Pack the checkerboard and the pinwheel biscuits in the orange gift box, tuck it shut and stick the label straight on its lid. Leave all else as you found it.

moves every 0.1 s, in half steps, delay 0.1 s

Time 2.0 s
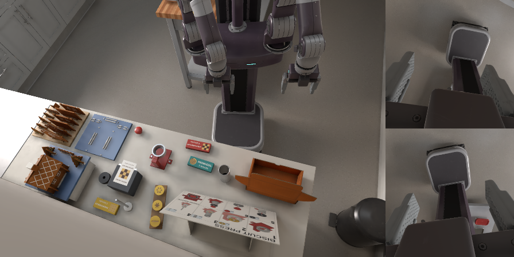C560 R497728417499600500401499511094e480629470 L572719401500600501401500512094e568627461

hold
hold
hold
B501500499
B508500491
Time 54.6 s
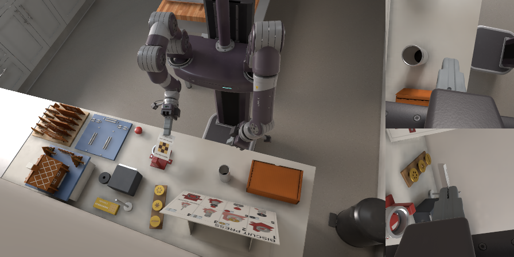C560 R436749379487524404492403477000e439669418 L503746364453587517534500594000e535638394

hold
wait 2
R498500504
hold
R501498503
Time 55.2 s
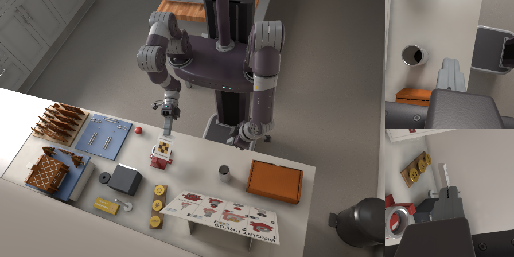C560 R436749379487524404492403477000e439670418 L503746364453587517534500594000e535638394

hold
B500502500
B499509501
B498520502
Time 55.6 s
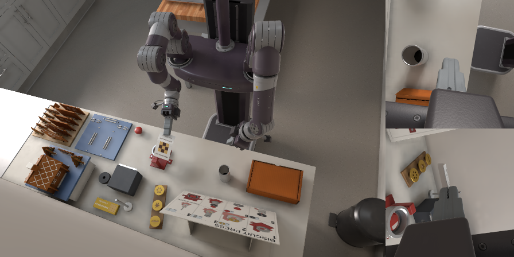C560 R436749379487524404492403477000e439670418 L503746364453587517534500594000e535638394

B496531502
B495540503
B495548504
B494555505
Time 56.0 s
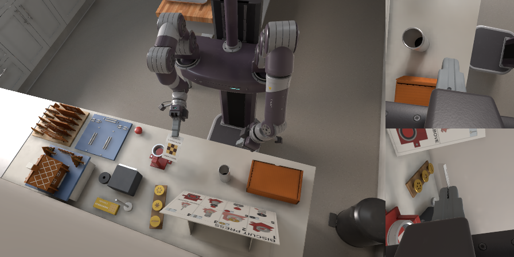C560 R448749376488524404492403477000e452669414 L516746361453587517534500594000e548638391

B493559505
B493563506
B493565506
B492566506
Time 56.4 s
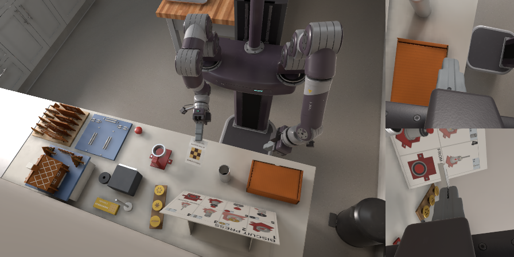C560 R479749367490523403493403477000e485670406 L547746355453587516532500595000e582638384

B492566506
B493562505
B494557505
B494551505
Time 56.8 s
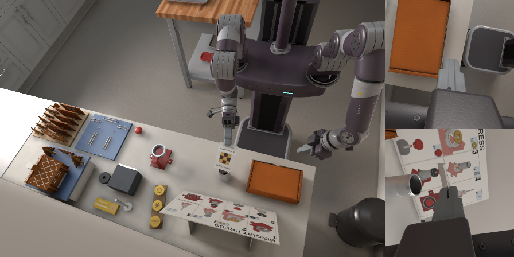C560 R506749361491524403493403477000e506670400 L574746349452587515530500595000e604638380

B495544504
B496536503
B497526502
B498516501
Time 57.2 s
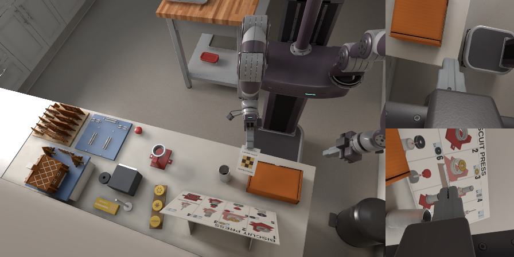C560 R526749356492524403494403477000e526670396 L594746345452587514529500596000e624638377

hold
hold
hold
hold
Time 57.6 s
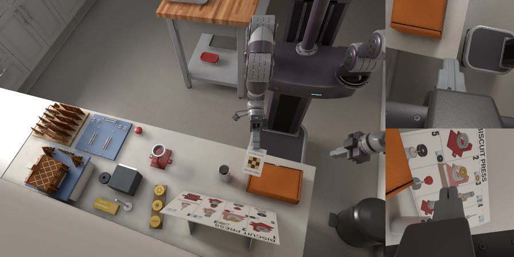C560 R530749356492524403493403477000e530670395 L598746345452587514529500596000e628638376

hold
hold
hold
hold
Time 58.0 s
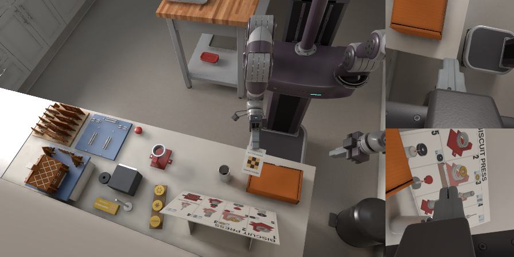C560 R530749356492524403494403477000e531670395 L598746345452587514529500596000e628638376

R502502501 L496500500
R513516495496498500500 L480508491
R531532486490498502500 L460518477
R547550475487498505500 L439530461
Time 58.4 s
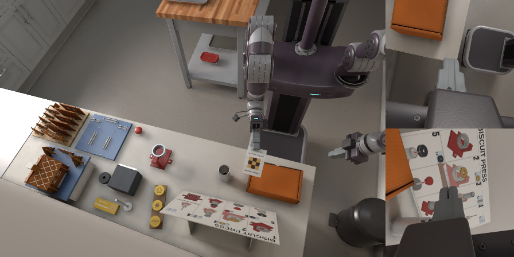C560 R532751355493521403494402479000e535676392 L595748343452587514529500596000e626640373

R558564469484496506500 L423538451
R563570469482494505500e575602495 L415540450e472526474
R563568474482494505500 L413540449e449556459
R553554480485496504500 L413540449499498502500
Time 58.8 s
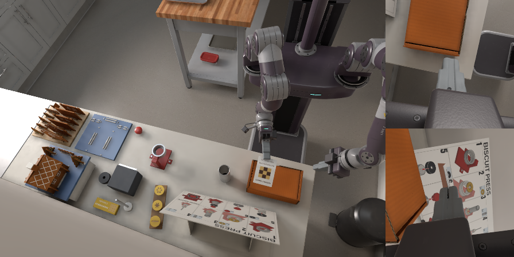C560 R545766347496508400498400492000e551697389 L579756332453587515529500596000e615651364

R538542484490498502500 L415540450
R521522492496498500500 L429532458
R507506499 L445522470
L469510486
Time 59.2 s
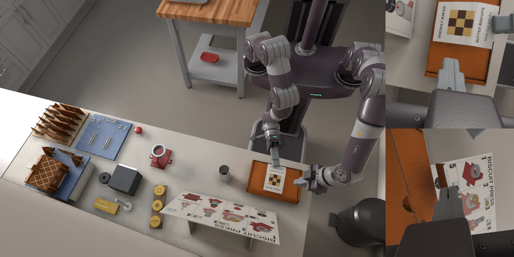C560 R552773344497502400499400498000e556706390 L564764323453587515529499596000e607661359

hold
hold
L502498501499500502500
hold
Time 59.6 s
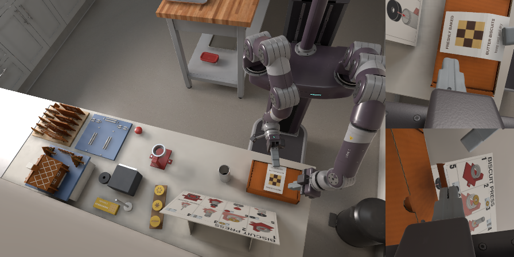C560 R552773344497502400499400498000e556706390 L560766321453587514529500596000e605664358

hold
hold
hold
R503510508 L481508509
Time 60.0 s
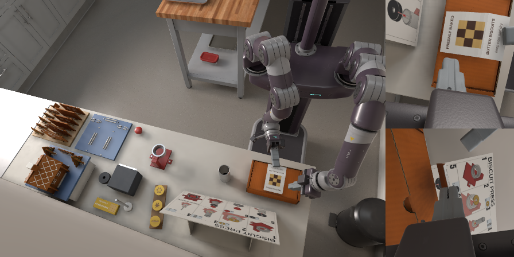C560 R551773344497502400499400498000e556705390 L560766321452587514529500596000e605664357

R508522512 L459518518
R504526511 L435530525
R500522504 L425540529
R499512502 L438548524
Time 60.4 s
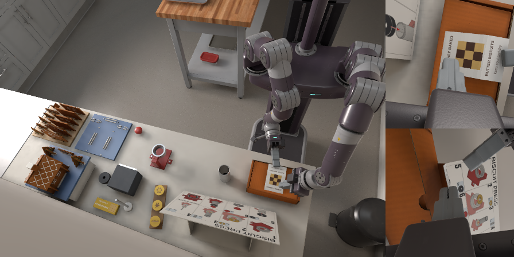C560 R552778345497502400499400498000e558710390 L550771325452587514529500596000e600667358

L459550517
L482540510
L497526503
L501512503
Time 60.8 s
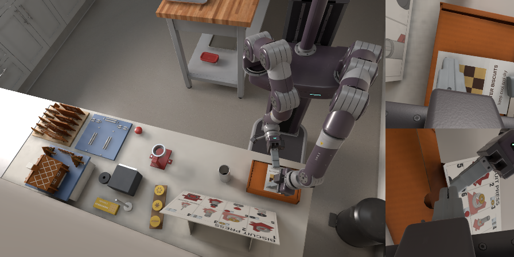C560 R552779345497502400499400498000e558711390 L542781327453587514529500596000e593676358

L501504503
hold
hold
R501494503500500500514 L501508503
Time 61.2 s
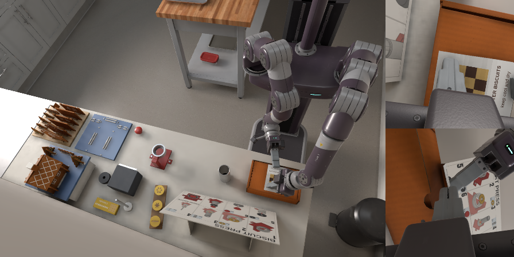C560 R552779345497502400499400498000e558711390 L542782328452587514529500596000e592677357

R501488503 L501516503
hold
R498496504 L501510503
R500498515
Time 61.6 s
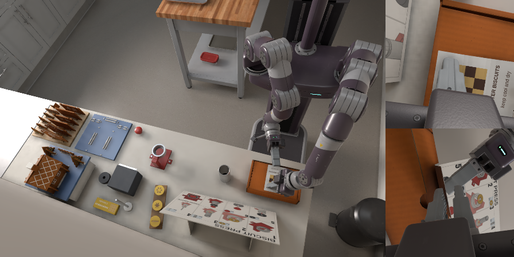C560 R552777346497502400499400498014e558710390 L542783328452587514529501596000e592678357

R501498531e509502524
R503498541e511502534
R498496543e505498531 Le499508497
R476484533508496502500e459470517 Le500508500
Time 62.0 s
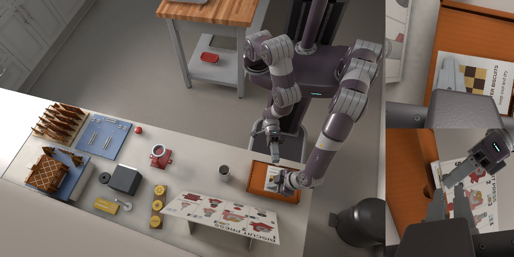C560 R552777354497502400499400498014e559710396 L542783327452586514529501596000e592678357

R454472523517490501500e407438506 L501508503e499508502
R443464518522486501500 L500498504
R441464517522486499500 L504486511
R443460518521486498500 L512486536
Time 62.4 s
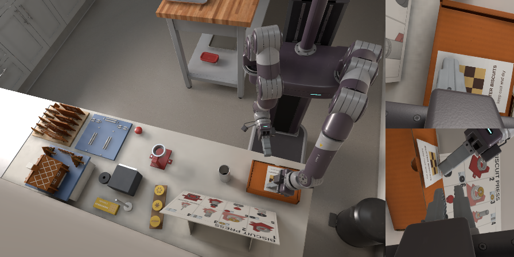C560 R543772358505515401501401485014e543700397 L542783328452587514529500596000e592678357

R449462520518486499536 L519494559
R470476517511490501500 L515510549
R490490507504496502500 L508520521
L503516503
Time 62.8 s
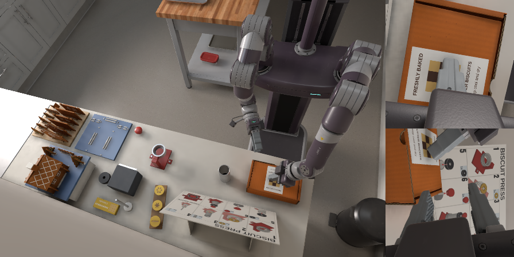C560 R534766361512526404502403474050e521685402 L545783337452587514529501596000e592673360

R502498496 L503508499
L502498501
L505486509
L513486534
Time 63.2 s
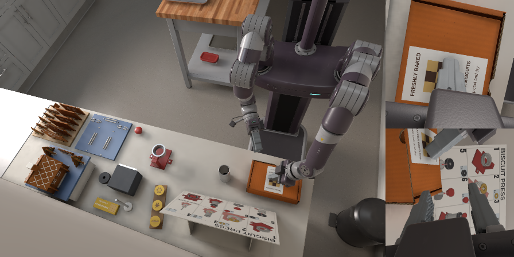C560 R534766360512526404503403474050e520685402 L545783337452587514529500596000e592672360

L519494559
L516510547
L506522520
L502518505
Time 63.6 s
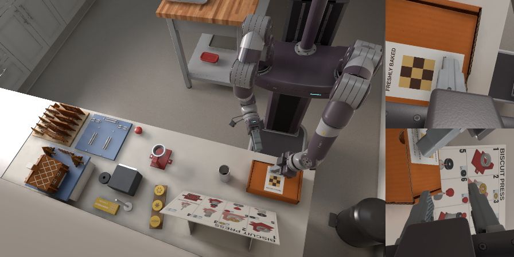C560 R534765361512526404503403474050e520685402 L548783346452587514529501596000e592669363

hold
hold
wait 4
R503498499
hold
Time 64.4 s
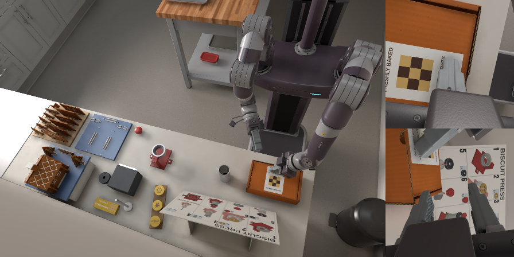C560 R534766361512526404503403474050e520685402 L548784346451586514529501596000e592670363

hold
hold
L507466499501500498510
L518424495501500498521
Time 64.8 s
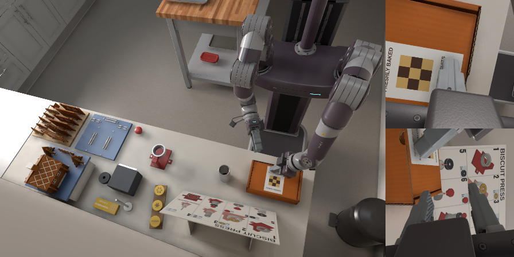C560 R534766361512526404503403474050e521684402 L548783346452587514529500596000e592670363

L541410483
L567424474500500500519
L578430465
L578438463501500498510
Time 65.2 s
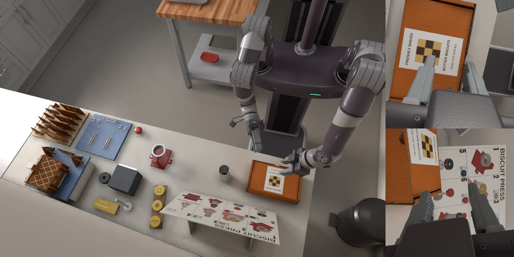C560 R534765361512526404503403474050e520684402 L560764340452586514528501596040e604655366

L567448469
L549462479
L527478488
hold
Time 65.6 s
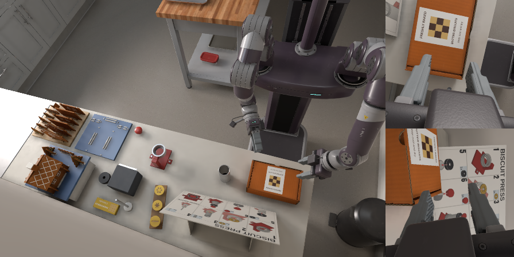C560 R534765361512526404503403474050e520684402 L571756335452587514528500596050e612650367

L502496501
hold
hold
hold
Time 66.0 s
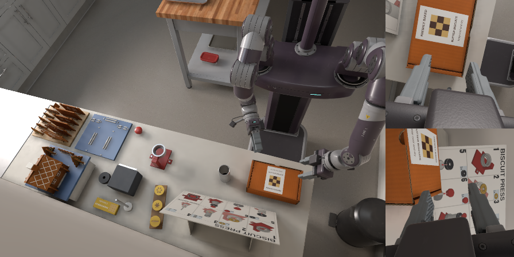C560 R534766361512526404503403474050e520684402 L571756335452587514529500596050e612649367

L502500501
hold
L502498501
hold
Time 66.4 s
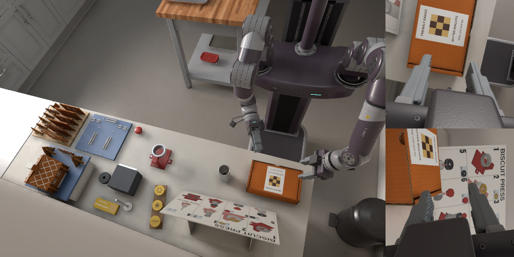C560 R534766361512526404503403474050e521684402 L571756335452587514529500596050e612650367

hold
hold
hold
hold
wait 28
done
